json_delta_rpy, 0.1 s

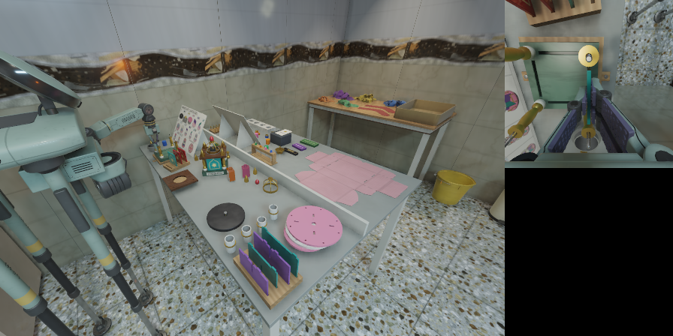R 519 478 100, 0 0 -100, -100 1 0, 4. Base. Camera 265 -942 663, 51 70 -51, 79 -61 -4

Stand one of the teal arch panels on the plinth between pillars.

{"arm": {"position": {"x": 0.0, "y": 0.0, "z": 0.3}, "grip": 0.13}}
